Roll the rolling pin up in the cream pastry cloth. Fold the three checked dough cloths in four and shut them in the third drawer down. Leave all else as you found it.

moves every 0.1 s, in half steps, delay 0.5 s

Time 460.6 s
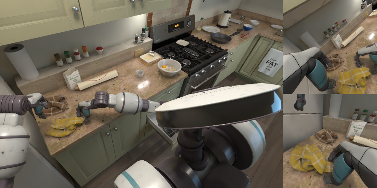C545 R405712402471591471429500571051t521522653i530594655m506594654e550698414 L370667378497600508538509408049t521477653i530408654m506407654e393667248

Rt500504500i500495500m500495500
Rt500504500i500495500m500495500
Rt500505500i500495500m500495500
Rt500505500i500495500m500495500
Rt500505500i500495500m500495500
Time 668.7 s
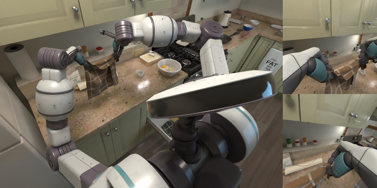C545 R463618456471595513513491599000t521546654i528563654m504559654e589579444 L426620427538583540551517416000t521452654i531438655m509440654e412677324

hold
hold
hold
hold
hold
Rt504535485i500480490m503492495
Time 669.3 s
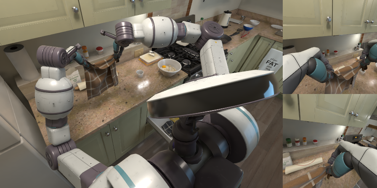C545 R463619456470595512513492599000t521546654i528563654m504559654e589580444 L425620427539584539553514416000t521452654i531438655m509440654e412676325

Rt502517493i501495497m502504499
Rt500490499i501519501m501524502
Rt499474500i500530501m500533503
Rt499469501i499528500m501528501
Rt500479501i500519500m501517499
Rt500493499
Ri500503500
Rt500501500
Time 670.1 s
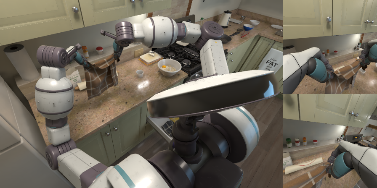C545 R463619456470595512513492599018t522539653i530578655m505579655e589580444 L425620427539584539553515416000t521452654i531438655m509440654e412676325

hold
hold
hold
hold
hold
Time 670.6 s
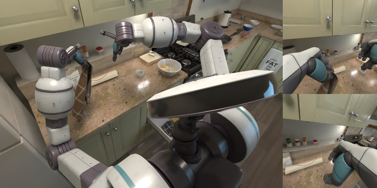C545 R463619456470595512513492599056t521520653i530596655m506596655e589580444 L425620427539584539553515416000t521452654i531438655m509440654e412676325

L500498500
R504502502499496503500 L500494500501500502500
R507504505499492507500 L500486500500500504500
R513506507500488512500 L503478501500500504500
R517508509499484514500 L505472502499498507500
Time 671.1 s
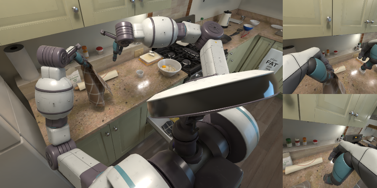C545 R463619456470595512513492599055t521520653i530596655m506596655e589580444 L425620427539584539553515416000t521452654i531438655m509440654e412676325

R518510508500482516500 L505468502500498509500
R517512509498480517500 L505466502500500509500
R515514506498480517500 L504466500500500509500
R513516507499480519500 L504466500500498509500
R511516503499480519500 L504464502501498511500
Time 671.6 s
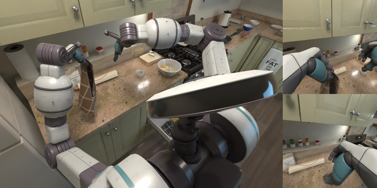C545 R464620457464593510507492599055t521520653i530596655m506596655e594582445 L425616427537584539552516416000t521452654i531438655m509440654e411674326

R509516504497480520500 L506464503501500511500
R507516501495480519500 L506466503500500509500
R505518502492480518500 L505466502500500509500
R505520502490482519500 L504466502500500509500
R505522502490482519500 L506466503501500511500
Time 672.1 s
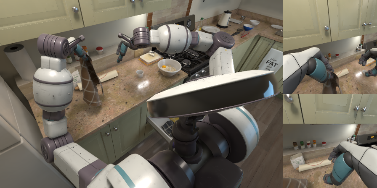C545 R467624459449586501489492599055t521520653i530596655m506596655e613594444 L426607427528587541552522417000t521452654i531438655m509440654e408665329

R504524500490482519500e541528488 L507466505501500511500
R503522501490482519500 L509466504501502511500
R504524500490482519500 L509466504500502509500
R503524501490482519500 L509464504500500509500
R503528498490482519500 L507466505500500509500
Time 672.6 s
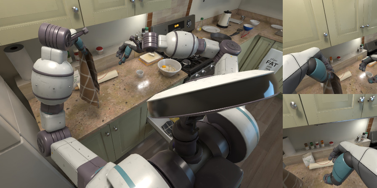C545 R468628458437577486473496596055t521520653i530596655m506596655e625604442 L427598428520589541549527417000t521452654i531438655m509440654e407657332

R501530497490480519500 L508468507501500511500
R501530497490482519500 L510466506501500511500
R501530497489482518500 L510468506500500509500
R500530496491484517500 L509472504500500509500
R499526498493486516500 L507476505500500509500
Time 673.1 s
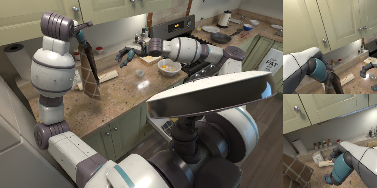C545 R469634457430564469458497591055t521520653i530596655m506596655e634611440 L429589429513590541546532417000t521452654i531438655m509440654e406648336

R499520498493490513500 L506480503
R499514498495492507500 L504486502500502504500
R499506498498496504500
L500498500
hold
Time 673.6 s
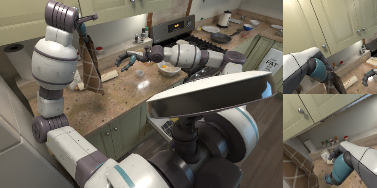C545 R469641455427551454445497583055t521520653i530596655m506596655e637617438 L431582431505591542543536417000t521452654i531438655m509440654e406640339

hold
hold
L500500500
hold
hold
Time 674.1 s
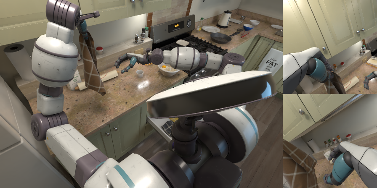C545 R468642455427547450442496581055t521520653i530596655m506596655e637619438 L431580431504591542542537417000t521452654i531438655m509440654e406638339

hold
hold
hold
hold
hold
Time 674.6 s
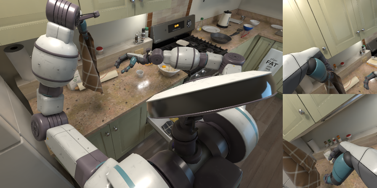C545 R468642455427547450442496581055t521520653i530596655m506596655e637619438 L431580431504591542542537417000t521452654i531438655m509440654e406638339

hold
hold
hold
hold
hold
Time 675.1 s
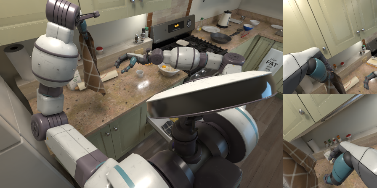C545 R468642455427547450442496581055t521520653i530596655m506596655e637619438 L431580431504591542542537417000t521452654i531438655m509440654e406638339

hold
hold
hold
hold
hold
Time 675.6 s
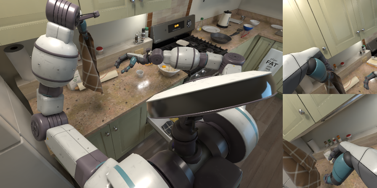C545 R468642455427547450442496581055t521520653i530596655m506596655e637619438 L431580431504591542542537417000t521452654i531438655m509440654e406638339

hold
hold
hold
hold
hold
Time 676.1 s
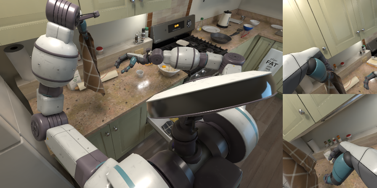C545 R468642455427547450442496581055t521520653i530596655m506596655e637619438 L431580431504591542542537417000t521452654i531438655m509440654e406638339

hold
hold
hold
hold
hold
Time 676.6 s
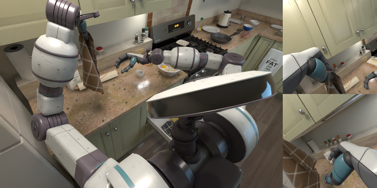C545 R468642455427547450442496581055t521520653i530596655m506596655e637619438 L431580431504591542542537417000t521452654i531438655m509440654e406638339

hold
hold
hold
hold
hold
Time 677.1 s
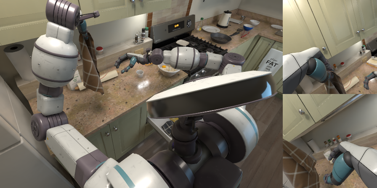C545 R468642455427547450442496581055t521520653i530596655m506596655e637619438 L431580431504591542542537417000t521452654i531438655m509440654e406638339

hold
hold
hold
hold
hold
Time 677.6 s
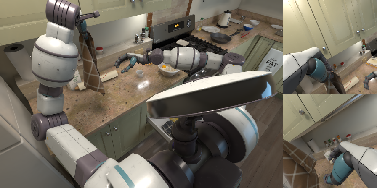C545 R468642455427547450442496581055t521520653i530596655m506596655e637619438 L431580431504591542542537417000t521452654i531438655m509440654e406638339

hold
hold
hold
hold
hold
